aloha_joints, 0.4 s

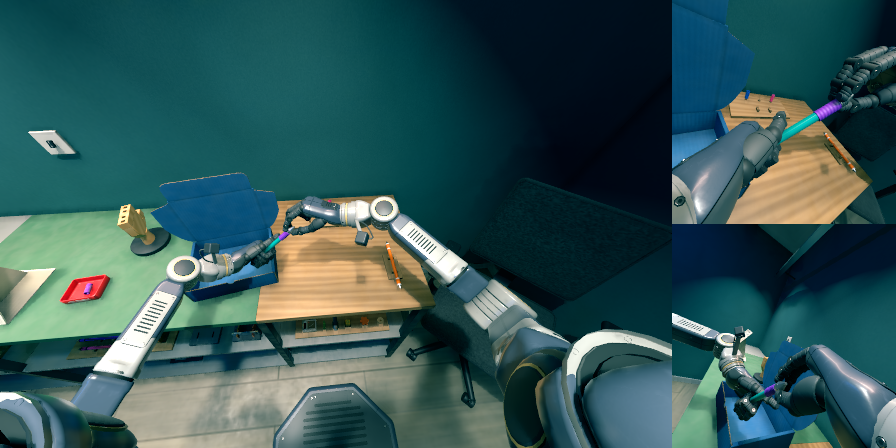R joints 33 48 -70 82 114 -45 -53, 501 73 1036, -2 73 -68, 34 64 68, 4, tips 13 39 124, 24 61 126, 7 55 124, -10 42 57, -22 41 52. L joints 74 39 -88 86 99 -52 2, 479 121 920, -19 -86 -48, -98 18 6, 0, tips 54 -100 78, 23 -46 56, 6 -43 52, -12 -41 46, -28 -38 48. Torso joints 623. Base. Head -5 48. Camera 112 -6 1482, 67 -6 -74, -9 -100 0
[1.297, 0.689, -1.542, 1.498, 1.733, -0.913, 0.040, 0.00, 0.054, -0.100, 0.078, 0.023, -0.046, 0.056, 0.006, -0.043, 0.052, -0.012, -0.041, 0.046, -0.028, -0.038, 0.048, 0.576, 0.830, -1.218, 1.430, 1.986, -0.780, -0.932, 0.04, 0.013, 0.039, 0.124, 0.024, 0.061, 0.126, 0.007, 0.055, 0.124, -0.010, 0.042, 0.057, -0.022, 0.041, 0.052, 0.623, 0.000, 0.000, 0.000, -0.088, 0.837]

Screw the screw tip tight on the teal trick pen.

[1.295, 0.691, -1.544, 1.498, 1.727, -0.911, 0.045, 0.00, 0.064, -0.096, 0.080, 0.023, -0.048, 0.055, 0.005, -0.045, 0.053, -0.012, -0.043, 0.047, -0.029, -0.039, 0.047, 0.694, 1.000, -1.528, 1.618, 1.739, -0.383, -0.218, 0.00, 0.018, 0.053, 0.120, 0.022, 0.052, 0.123, 0.006, 0.052, 0.123, -0.010, 0.042, 0.056, -0.022, 0.042, 0.051, 0.623, 0.000, 0.000, 0.000, -0.087, 0.836]
